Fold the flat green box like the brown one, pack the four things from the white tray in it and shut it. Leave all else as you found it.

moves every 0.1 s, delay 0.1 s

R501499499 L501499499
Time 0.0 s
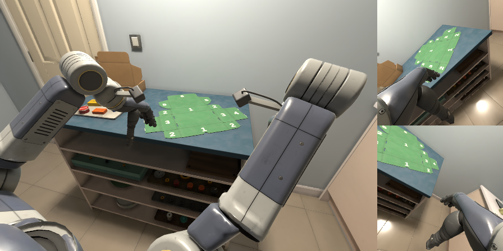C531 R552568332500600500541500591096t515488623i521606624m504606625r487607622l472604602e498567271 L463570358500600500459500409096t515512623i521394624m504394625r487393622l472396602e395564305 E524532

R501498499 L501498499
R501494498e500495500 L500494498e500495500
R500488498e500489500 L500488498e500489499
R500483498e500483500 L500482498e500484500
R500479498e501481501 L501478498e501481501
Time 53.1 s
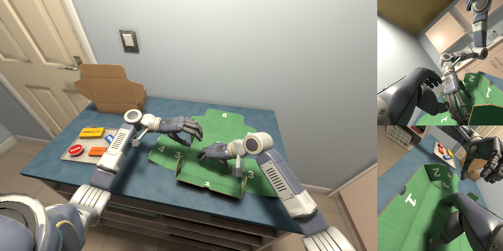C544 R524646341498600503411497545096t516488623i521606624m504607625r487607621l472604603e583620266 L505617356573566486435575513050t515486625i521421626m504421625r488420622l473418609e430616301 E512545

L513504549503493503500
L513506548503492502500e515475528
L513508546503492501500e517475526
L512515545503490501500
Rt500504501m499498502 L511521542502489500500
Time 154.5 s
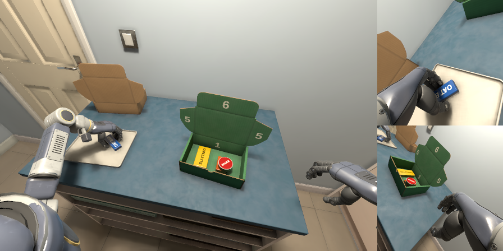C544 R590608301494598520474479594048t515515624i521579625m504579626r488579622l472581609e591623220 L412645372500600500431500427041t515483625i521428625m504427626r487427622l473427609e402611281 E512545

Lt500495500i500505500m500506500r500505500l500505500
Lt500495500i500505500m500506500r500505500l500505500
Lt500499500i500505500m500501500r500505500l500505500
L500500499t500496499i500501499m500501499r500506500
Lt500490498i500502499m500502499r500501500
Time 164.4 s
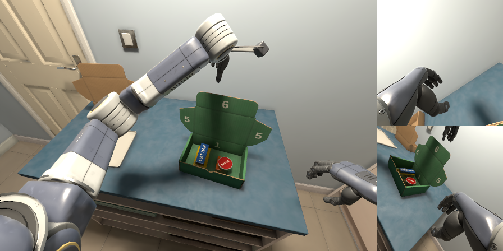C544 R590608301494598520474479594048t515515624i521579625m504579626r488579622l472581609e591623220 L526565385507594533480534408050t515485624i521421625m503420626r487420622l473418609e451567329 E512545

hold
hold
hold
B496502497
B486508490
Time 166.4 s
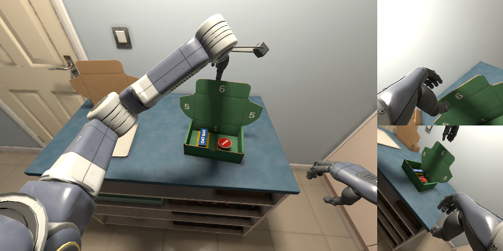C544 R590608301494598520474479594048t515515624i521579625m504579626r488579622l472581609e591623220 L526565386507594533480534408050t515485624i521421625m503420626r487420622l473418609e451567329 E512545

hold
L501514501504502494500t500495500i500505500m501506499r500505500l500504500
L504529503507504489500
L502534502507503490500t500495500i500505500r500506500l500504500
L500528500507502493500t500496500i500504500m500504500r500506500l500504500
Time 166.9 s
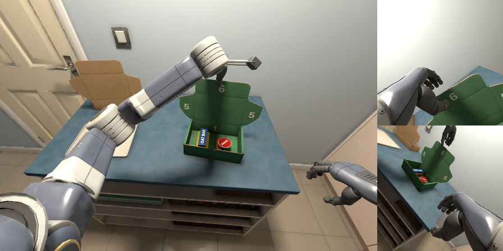C544 R590608301494598520474479594048t515515624i521579625m504579626r488579622l472581609e591623220 L528575387519590540481543412040t515481624i521425625m504426625r487425622l473422609e446579327 E512545

L499518498507501496500i500504500m500504500r500506500l500504500
L498508498506501498500t500497500i500504500m500504500r500506500l499504500
L499502498505501498500t500497500i500504500m500504500r500506500l499504500e494504498
L499500498504500498500t500497500i500504500m500504500r500506500l500505500
L498499498504500499500t500497500i500504500m500504500r500506500l500505500
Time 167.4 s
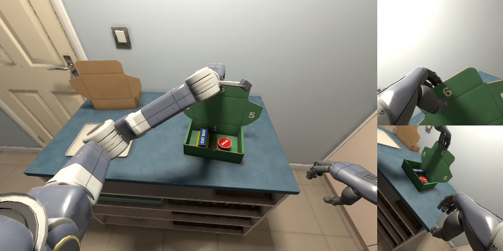C544 R590608301494598520474479594048t515515624i521579625m504579626r488579622l472581609e591623220 L529580387524584549482554418028t515476624i521432625m504433625r487436622l472430609e442586324 E512545

L499500498503500499500t500496500i500504500m500504500r500506500l500505500
L499500499503500499500i500504500m500504500r500506499l500505500
L499500499503500499500t500496500i500504500m500504500r500506499l500505500
L498500499503500499500t500496500i500504500m500504500r500506500l500506500
L498499498503500499500t500496500i500504500m500504500r500505500l500506500
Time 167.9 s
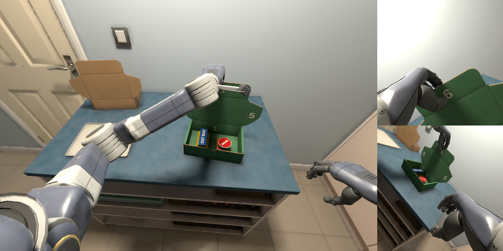C544 R590608301494598520474479594048t515515624i521579625m504579626r488579622l472581609e591623220 L528580387525581554483558421018t516471624i521438625m504438625r487444622l472437609e440588323 E512545

L499499498504500499500t499496500i500504500m500504500r500505500l500506500
L499500498504500499500t499496500i500504500m500504500l500506500
L499501498504500499500t500496500i500505500m500504500l500506500
L499500499505500499500t500501500i500505500m500504500l500501500
L499501499506500498500t500501500i500505500m500504500
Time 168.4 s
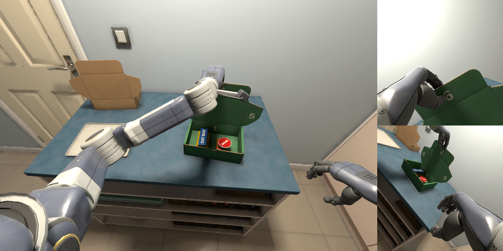C544 R590608301494598520474479594048t515515624i521579625m504579626r488579622l472581609e591623220 L528580387527575561484566426008t515469625i521445625m504445625r487449622l472443610e439591322 E512545

L498502498507500498500i500505500m500504500
L497502494510500498500t501494499i500503499m499500500r500502500l501502499
L497504490513500497500t502483495i499509496m500502498
L496506487515500496500t502473490i498514493m500504497
L496506486516500496500t503472488i498515493m500505497l500502499e492524482
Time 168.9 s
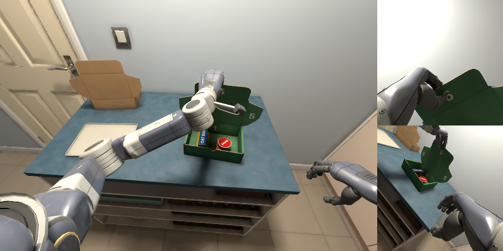C544 R590608301494598520474479594048t515515624i521579625m504579626r488579622l472581609e591623221 L528581383530561574487579440003t515466624i521447625m504449624r487450622l472443609e436601316 E512545

L496508487517499497500t503473489m500504498r501505498l500503499e494523481
L497510487516497498500r502506497
L498514487511493501500t504475490m501504498
L499519488506490503500i502514494
L499524491504492502500
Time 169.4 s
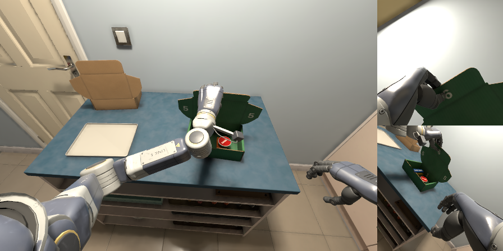C544 R590608301494598520474479594048t515515624i521579625m504579626r488579622l472581609e592623221 L526586376522541589491591460000t515461623i521448624m504448624r488449622l471444609e437611309 E512545

L499527494503496501500i500515494m500507497
L500521498501498500500
hold
hold
hold
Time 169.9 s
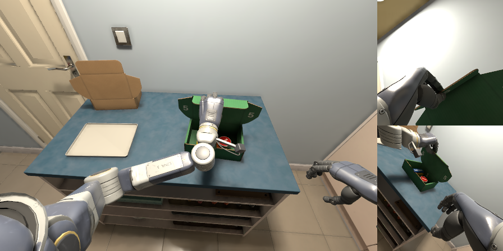C544 R590608301494598520474479594048t515515624i521579625m504579626r488579622l472581609e591623221 L526591375520538590491592463000t514462624i517450624m504449623r488450622l472446608e437614305 E512545

R501501504503501498500t500496500i500504500m500504500r500504500l500504500 L498508500500500500500t503481493i502510496m501504499r500504498
R503503509505502496500t500490500i500510500m500510500r500510500l501507500 L498512499t501494498i501503499m500501500r500501499
R503504512506502495500 L499515499500499499500t500501500i500499500m500499500r500499500l500499500e499502497
R504504513506502495500 L499517501t500502500i499498500m500498500r500498500l500498500
R504505513505502495500 L499517503t500502499i499498499m500498499r500498500l500496500
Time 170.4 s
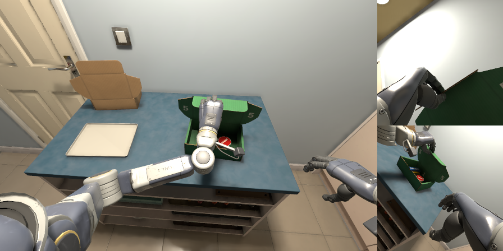C544 R592609306501596528476473593067t515506625i521588625m504588626r488588622l473588609e586626222 L526595374520536591492593465005t514466624i517447625m504445624r487447622l472445608e437615304 E512545

R503504513505502496500l500501500 L499516504t500502499i499498499m500498499r500497500l500495500
R503503514506502496500 L499516504t500509499i500485500m500489500r500485499l499490501
R502503515506502496500l499502500 L499516505t501519500i500478500m500481500r500478499l499484501
R502504515505502497500 L499513504t501527500i504469499m501477500r501470497l499478502
R502503516505501497500 L499508502498500500500t501519500i504469497m501474498r501482500l500477500
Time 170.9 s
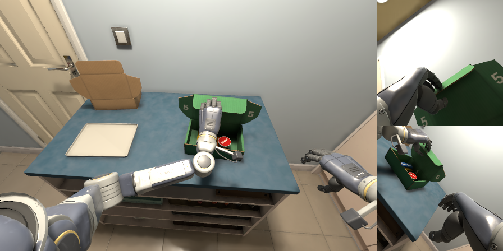C544 R594612314509593537477466591068t515505624i521589625m504589626r488589622l473590609e581629223 L526602375520537591492593464050t515486624i517421625m504421625r487422622l471425610e437617302 E512545

R502503516505501497500 L498498498495500501500t500509500i505476496m502479497r500488500l501487499
R502503516504501497500 L498488495491500502500i503493499l502495499
R502503517504501497500 L498479495488500502500i501507503m500502501l501497499
R501503518504501498500 L498475496486500503500i499511503m499509502l500497499
R501502518504501498500e503500503 L499473499486500503500i499508502m499510502r500502500l500497499e509483521
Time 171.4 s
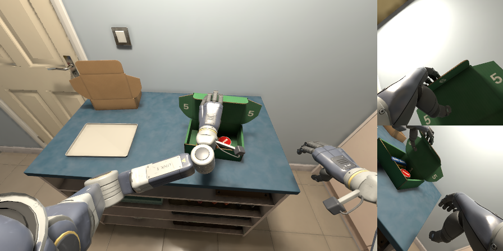C544 R596614324514589544477460589068t515505624i521589625m504589626r488589622l473589609e579629226 L526595374518553583489585449073t515495624i522408625m505406624r487410622l472410609e438615304 E512545

R501502519504501498500e504499503 L499472499488500502500e510480523
R501502519504501498500e504499505 L498471489491500502500m500502501e510483517
R500502519504501499500e504499506 L495473477493500501500e508488511
R500502519504500499500 L491482476495500501500
R500502520504500499500 L485492482496501502500
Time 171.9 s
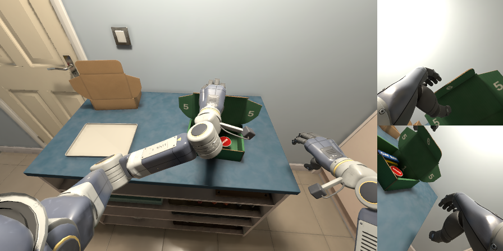C544 R597615337517585550476454586068t515505624i521589625m504589626r488589622l473589609e582628229 L523582365516567573485574435069t515495624i521411625m504411625r487411622l473409609e442607312 E512545

R499502521504500499500 L471503491497502503500
R498502521503500499500 L458510499498502504500
R498502520502501499500 L451513503498503504500e455513472
R498502519503501500500 L449515505498504504500e453511467
R499501520503500500500 L452518508498504504500e456509463
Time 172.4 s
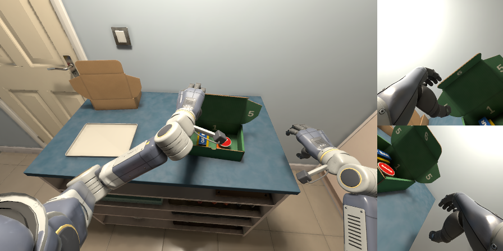C544 R597617349518582554477450584068t515505624i521589625m504589626r488589622l473589609e586627233 L500588366515571569476570433069t515495624i521411625m504411625r487411622l473409609e423613300 E512545

R499502521503500500500 L456521511497504504500e462505464
R498502523 L460525516497504505500e466500468
R498502523502500500500 L463528521498505506500e469494474
R497502524503500500500 L468528525498505506500e472488483
R497502524503500500500 L473528527498505505500e477483493
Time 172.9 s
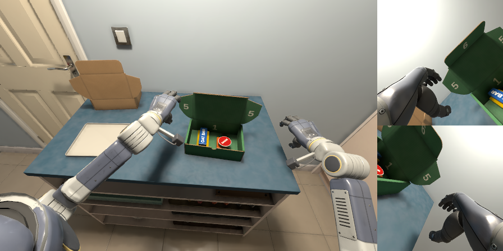C544 R596618361518580557477447582068t515505624i521589625m504589626r488589622l473589609e591624241 L482602375514575565464565433069t515495624i521411625m504411625r487411622l473409609e405612284 E512545

R497502523502499501500 L479527532499505506500e482480504
R497502523502499501500 L482526537499505506500e487477515
R497502524 L487525541499505506500e492475524
R496502524502500501500 L491523544499505505500e497472530
R496501524502500501500 L496517543500505505500e503469534
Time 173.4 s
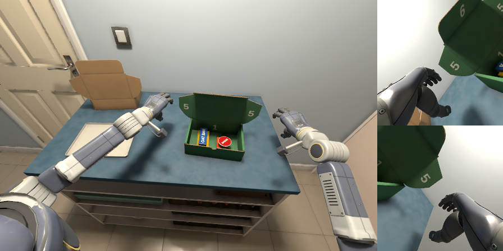C545 R594619376516579560477444580068t515505624i521589625m504589626r488589622l473589609e594619250 L473617399511578561450558435069t515495624i521411625m504411625r487411622l473409609e399599293 E512545

R494501525502499501500 L503511539501506504500
R484501529501496500500 L520505531501507502500
R477501530501493500500 L533501522500508500500
R484500519 L526500510
R495499505 L510499502
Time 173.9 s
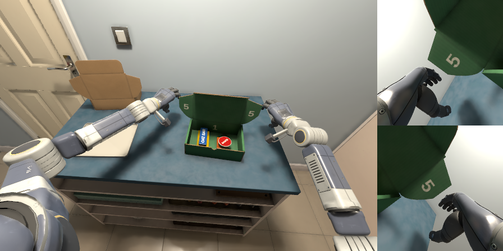C545 R587620389511578561472443577068t515505624i521589625m504589626r488589622l473589609e595613262 L482620412516579560442556441069t515495624i521411625m504411625r487411622l473409609e405585308 E512545

R499498498 L502498497501500500500
hold
hold
hold
hold
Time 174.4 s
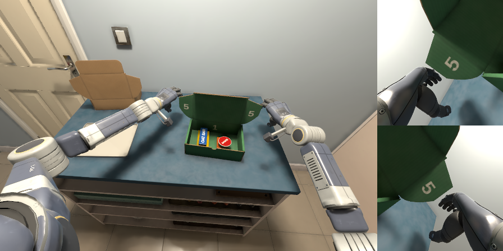C545 R587620389511578562472443577068t515505624i521589625m504589626r488589622l473589609e595613262 L482620412516578560442557442069t515495624i521411625m504411625r487411622l473409609e406586309 E512545

L501500499
L501500498
L501500498
hold
hold
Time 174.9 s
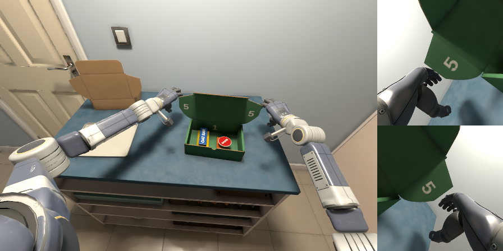C545 R587620389511578562472443577068t515505624i521589625m504589626r488589622l473589609e595613262 L483620412516578560442557442069t515495624i521411625m504411625r487411622l473409609e406587309 E512545

R493500502500497500500 L502500492500498500500
R487501503499495500500 L504500486500496500500
R487500498 L504500484
R489500493 L505500485500499500500
R488501490501502500500 L508500485500497500500
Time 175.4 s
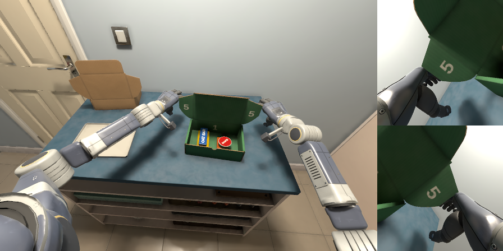C545 R582620389508578562469443576068t515505624i521589625m504589626r488589622l473589609e595613263 L484621406514578561445557439069t515495624i521411625m504411625r487411622l473409609e407595304 E512545

R484501489500505500500 L512501484500495500500
R477501487499509499500 L518500480500492501500
R474500486499513497500i499500500 L520500478500487503500
R476500489499516497500 L518499482501483503500
R478499495500517498500 L519497488501483502500
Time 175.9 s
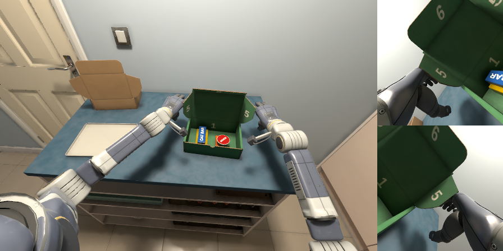C544 R573620383518579559483443581068t515505624i521589625m504589626r488589622l473589609e580623260 L491620397502578562457557430069t515495624i521411625m504411625r487411622l473409609e419613298 E512545

R482498504500514498500 L519497498500487501500
R488497510500509498500 L517496506500491501500
R493498508500505499500 L511497505
R497498503i501500500 L506497501
Le500496504
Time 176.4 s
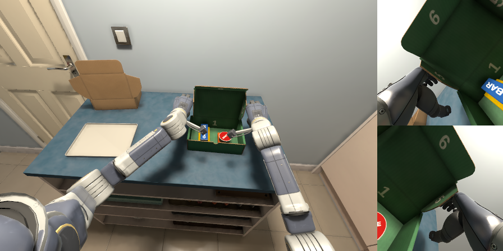C545 R568619386527578556495443582068t515505624i521589625m504589626r488589622l473589609e573624265 L496620398493579562467556424068t515495624i521412625m504411625r487411622l473409609e429614301 E512545

R500499498 L501498498
hold
Li500500501
R500499500 L501499499
R499499507500499499500 L502499502500498500500
R499499513499498499500 L503499504500497500500
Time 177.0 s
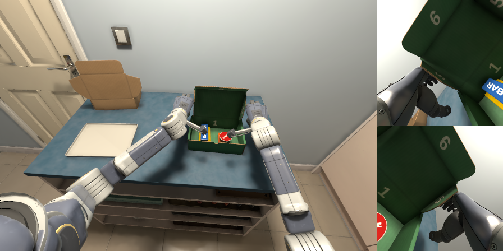C544 R568620387528578556494443582068t515505624i521589625m504589626r488589622l473589609e573623266 L497619399493578562468557424068t515495624i521411626m504411625r487411622l473409609e429613302 E512545

R499499514499497500500 L503499505500497500500
R498500511500497500500i499499501 L502500504500497501500i500500499
R498500507 L502500502500497501500
R497500505500499499500 L502500500
R497500503500498500500 L503500500
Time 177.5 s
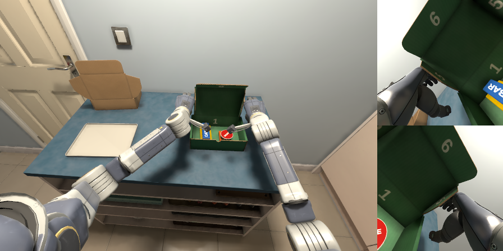C544 R567619393525579557491444582068t515505624i520588626m504589626r488589622l473589609e575620271 L498620401490579561471556423068t515495624i521412625m504411625r487411622l473409609e432613304 E512545

R497501501 L503500499501499500500
R497501496501499499500i502500499 L502501495
R496502491502499499500 L502502490502500501500
R495505483503498499500i503501499 L501505482503501501500i501499500
R494509476505498499500 L500509475504502500500
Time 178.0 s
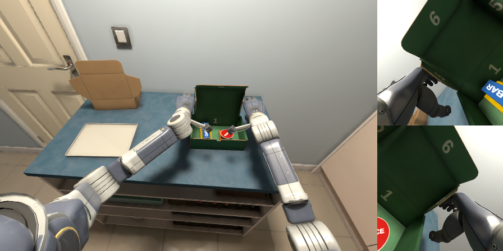C545 R566621390524577559490441580068t515505624i520588625m504589626r488589622l473589609e574623266 L498621397490577563473559424069t515495624i520411625m504411625r487411622l473409609e432616301 E512545

R494514472507497499500 L499514472506503500500i502500500e493519471
R494518473508496499500 L498518472508504500500e493521465
R497521477509494498500 L498521477509506499500i502501501e495521459
R499522482509492499500 L498523482509508499500e497519458
R500521487507491500500i501501501 L499521487508509499500
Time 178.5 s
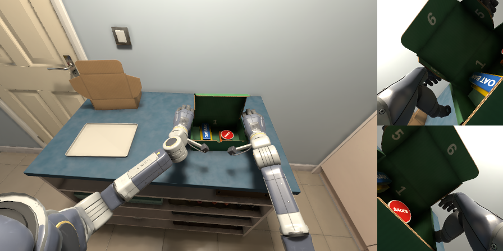C544 R564630379518567572482430569067t514506625i522588625m504589626r488589622l473589609e570631248 L497630386498567574468570436069t515495624i521411626m504411625r487411622l473409609e429627281 E512545

R500519491505491500500 L499518491505509500500
R501521494503494500500t502496500 L499514495503507500500
R502516496502496500500i499499500 L499510497502504500500
R501514497t502495499 L498506498501502500500i499500499
R504511498t502496500i499501500 L496501499499500500500i499503500m500501500
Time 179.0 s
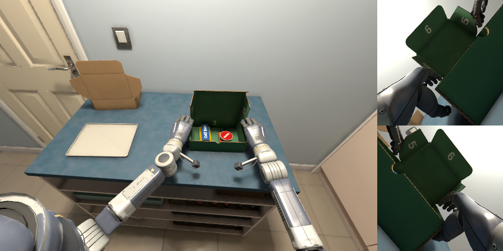C544 R564635376510564576475427564067t514506625i522589626m504589626r488589622l473589609e579629245 L496636384507562578462574445070t515495624i521408625m504411625r487411622l473409609e431630271 E512545

R515501497499502499500t501504500i499499500m500498500r500495500l500501500 L483496500496498501500i500505500
R527495494495504499500t500508500i499496500l500497500 L471492500494496502500i500507500e474490506
R522494494496504499500 L477493499i500504500e478491507
R508496496t500496500i500499500m500501500r500504500l500502499 L492497498498499501500i500499500e491495504
Rt500494500 Le499498502
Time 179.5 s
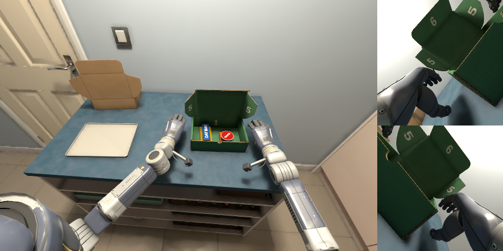C544 R572634374513567573477431568060t515512625i521587626m504587626r488584622l473586609e584627242 L488634383503567574463570439067t515495624i521414625m504412625r487411622l473409609e423627272 E512545

hold
Ri500501500
hold
L499499499
hold
L499498499
hold
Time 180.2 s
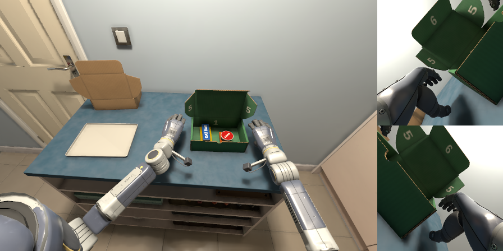C544 R572634374513567573477431568068t515506625i521588626m504588626r488589622l473590608e584627242 L488634383503567574463569438068t515495624i521412625m504412625r487411622l473409609e423627272 E512545

hold
hold
R514494504499496500500 L492495500499501500500
R528489508499492500500 L484490501
R533488511497492500500 L484488504498500501500
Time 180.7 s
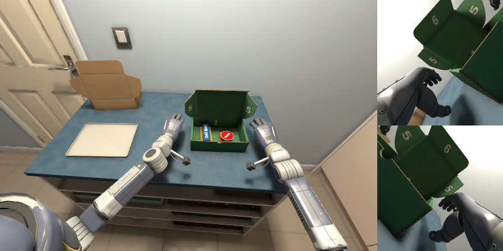C544 R580632376508568573472432567068t515505625i521588626m504588626r488589622l473590608e597619245 L484632384503568573462569438068t515495624i521412625m504412625r487411622l473409609e419625273 E512545

R523487517496494500500 L491486507496500501500
R512484526495496500500 L495484517495501501500
R504482536494499499500 L498483531494500502500
R502482541494501498500 L500484540494499502500
R501484540494501498500 L502484542494499502500e500461551
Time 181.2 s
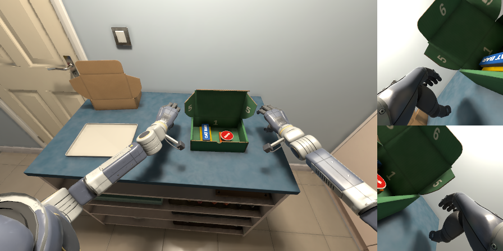C545 R585624394506576565468440573068t515505625i521588626m504588626r488589622l473590608e612591265 L482624398501576566460560431068t515495624i521412625m504412625r487411622l473409609e411611293 E512545

R499486531495502498500 L504486535495499502500e504466541
R495489518497502499500e489486523 L507490520497498501500e509480526
R486495505499503500500e487518508 L512495505499497500500e513495514
R479497497500505500500e479547497 L518497495500495500500e518504509
R476498493500507499500e469558494 L522498491500493500500
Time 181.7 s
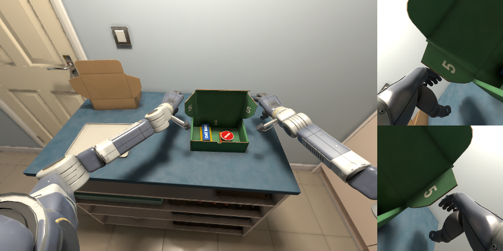C545 R578620400511578561472443578068t515505625i521588626m504588626r488589622l473590608e606591274 L489620405495578562464556426068t515495624i521412625m504412625r487411622l473409609e416602306 E512545

R479498492500509499500 L522497490501491500500
R481497493500510500500 L520497491501490500500
R482497496500510500500 L519497494500490500500
R486498499501508499500 L514498497500492500500
R493498500501504499500 L507499498
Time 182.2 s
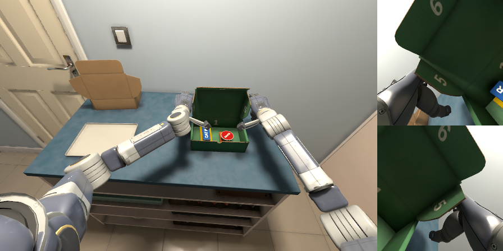C545 R570619398521578559485443581068t515505625i521588626m504588626r488589622l473590608e590609274 L497619402486578561477557421068t515495624i521412625m504412625r487411622l473409609e429605310 E512545

R497499499
hold
hold
hold
R495500500 L505500499
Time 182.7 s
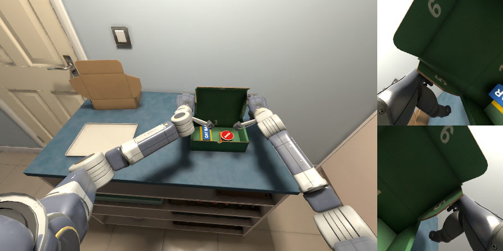C545 R570619398521578559485443581068t515505625i521588626m504588626r488589622l473590608e590609274 L497619402486578561477557421068t515495624i521412625m504412625r487411622l473409609e430605311 E512545

R492501499 L508501498
R492501495 L508502493501501501500
R491503489502499499500 L507503487
R491506481504498498500i502500500 L506506479503502502500e497508492
R491510474506497498500 L505511472506503502500e494513485
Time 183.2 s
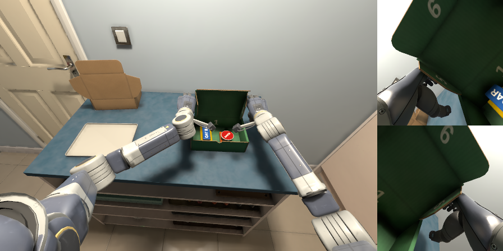C545 R569620394520577561487441579068t515505625i519589625m504588626r488589622l473590608e589614270 L498620398487577563478560423068t515495624i520411625m504412625r487411622l473409609e430607308 E512545

R491516472507496497500i503499500 L505516470508504502500i502501501e492518479
R492520473508495497500 L504520471508505502500e492520476
R493523477508492497500i503499500 L504523475508507502500i502502501e490518474
R493523482508491498500 L503524480508509502500i503502500e489514475
R494521487507491498500i503499500 L503522485506510502500
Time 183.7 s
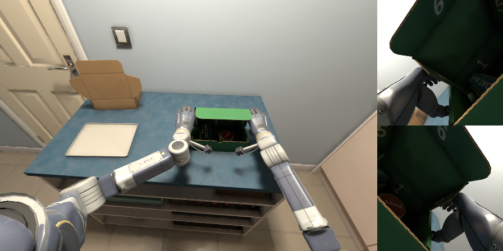C544 R568630382514567573480430568068t515505625i520588625m504588626r488589622l473590608e584625252 L498629386495566575473571435068t515495624i520412626m504412625r487411622l473409609e423617294 E512545

R494519490505491498500 L503520489504509502500
R494515493503492498500 L504516492503508502500i503500500
R494511495502494498500 L504512494502506502500
R496506497 L503507496
R499502498499498498500i504500501 L500503496499501502500
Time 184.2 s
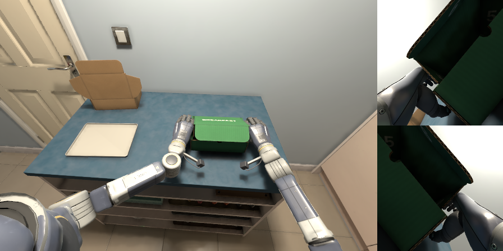C544 R568636379506562578473426561068t515505625i520589625m504588626r488589622l473590608e587625247 L498636384503562579467575443068t515495624i521411625m504412625r487411622l473409609e420619288 E512545

R512497496496501498500 L487498496495499503500i503501500
R524494494494502498500i503498501 L474494495493498503500i503502500e481492496
R521494495495502498500i500498500 L478494497496498502500i500502500
Ri498500500 Li498500500
Ri497500500 L499499499499500501500
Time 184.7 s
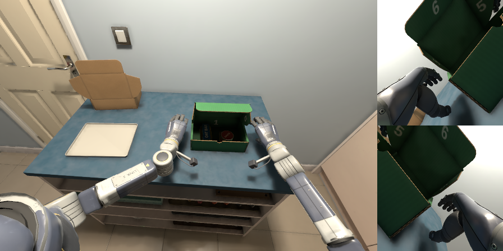C544 R575634378509567573473431567068t515505625i523588626m504588626r488589622l473590608e596619247 L491634382499567574466570437068t515495624i523412625m504412625r487411622l473409609e414617286 E512545

hold
hold
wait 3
R500498498
hold
R500499499
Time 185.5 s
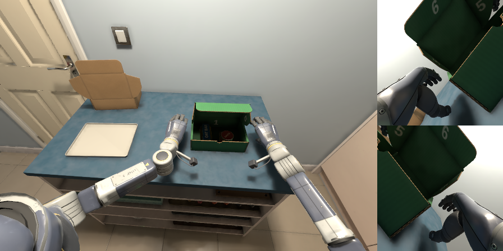C544 R575634377509567573473431567068t515505625i521588626m504588626r488589622l473590608e597619247 L490634382499567574466569436068t515495624i521412625m504412625r487411622l473409609e414617286 E512545

hold
hold
R499475501494501501500t500508500i500494500m500495500r500492500l500492501 L494490506496501496500
R499451502488502503500t500510500i500491500r500490500 L489480513491502492500
R498443501486503503500t500504500i500491500m500495500r500496500 L489476517488503490500
R497447501486503503500t500503500i500496500m500495500r500496500l500497500 L492478518487503490500
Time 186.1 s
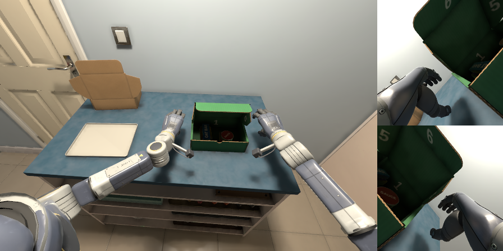C544 R575618378509577563477440577053t515513625i521580626m504583626r488581622l473583609e610601255 L487628387508575566470565430068t515495624i521412625m504412625r487411622l473409609e409610292 E512545

R496451501486503504500t500498500m500498500 L494483519487504490500
R496457501487503504500t500506499i500496499m500498499 L496490520487505491500e488458527
R496464499489503504500t500502500i500499500m500497500 L499496522486506491500
R495470498491503504500t500505500i500497500 L502501524485506491500
R493476498493503504500t499500500i500501500 L505504525485507492500e507441534
